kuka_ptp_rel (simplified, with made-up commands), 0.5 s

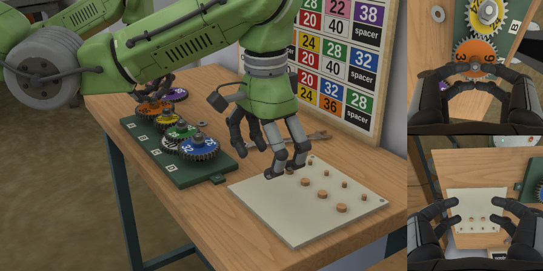R joints 29 -13 56 69 123 145 4, 431 -389 105, 0 0 -100, 0 100 0, 55, tips 19 -35 136, 18 36 135, -18 35 135, -18 -35 135. L joints -23 -2 15 101 116 152 150, 413 57 62, 0 0 -100, -98 -19 0, 15, tips 18 16 130, 18 -16 131, -18 -7 128, -18 8 128. Torso joints 808. Base. Camera 92 -864 466, 39 79 -47, 88 -47 -7

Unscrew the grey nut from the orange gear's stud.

R: GRIP(54.9)
L: PTP_REL {A1 0.02, A2 -1.06, A3 7.77, A4 -8.66, A5 3.50, A6 -4.33, A7 -55.51}
L: GRIP(23.8)
L: SET_thumb({thumb_x 0.0, thumb_y 1.9, thumb_z -0.1})
L: SET_index({index_x 0.0, index_y -4.4, index_z -0.7})
L: SET_middle({middle_x 0.0, middle_y -9.7, middle_z 2.2})
L: SET_ring({ring_x 0.0, ring_y 8.2, ring_z 2.2})
